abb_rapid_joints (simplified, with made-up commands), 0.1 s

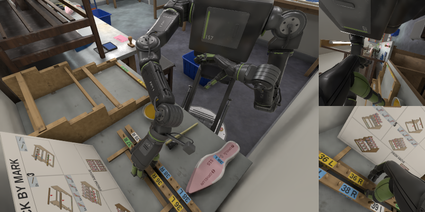R joints 79 2 -93 48 47 -68 78, 672 -37 838, 1 1 -100, 93 -36 0, 28, tips 15 25 125, 24 68 125, 6 68 125, -10 40 66, -22 39 59. L joints 16 13 -13 133 95 -91 -74, 274 -4 989, 20 -74 -64, 67 58 -46, 96, tips 15 12 123, 21 -106 124, 4 -106 125, -13 -107 122, -28 -104 102. Torso joints 386. Base. Camera 825 98 1387, -58 -33 -75, -48 88 -1
T_ROB_R: MoveAbsJ [79.3,2.3,-92.6,48.0,47.4,-68.1,77.8], v10, fine, tool0;
T_ROB_R: g_MoveTo 28.1;
T_ROB_R: Set_thumb [14.8,25.2,124.6];
T_ROB_R: Set_index [23.6,68.4,125.0];
T_ROB_R: Set_middle [6.4,68.1,125.1];
T_ROB_R: Set_ring [-9.8,40.2,66.4];
T_ROB_R: Set_little [-21.7,39.1,59.3];
T_ROB_L: MoveAbsJ [16.5,13.0,-13.0,132.8,95.4,-90.9,-74.0], v10, fine, tool0;
T_ROB_L: g_MoveTo 96.0;
T_ROB_L: Set_thumb [15.0,12.0,123.1];
T_ROB_L: Set_index [21.1,-105.7,124.2];
T_ROB_L: Set_middle [4.0,-106.2,125.3];
T_ROB_L: Set_ring [-12.6,-106.9,121.5];
T_ROB_L: Set_little [-28.1,-104.4,102.2];
Set_torso [386.2];
Set_base [0.0,0.0,0.0];

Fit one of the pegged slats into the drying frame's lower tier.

T_ROB_R: MoveAbsJ [78.2,1.6,-92.7,45.6,46.9,-66.4,77.2], v100, fine, tool0;
T_ROB_R: Set_thumb [15.3,25.8,123.8];
T_ROB_R: Set_middle [6.4,68.3,125.1];
T_ROB_R: Set_ring [-9.9,40.2,66.5];
T_ROB_R: Set_little [-21.5,39.1,59.2];
Set_base [-0.1,0.0,0.0];
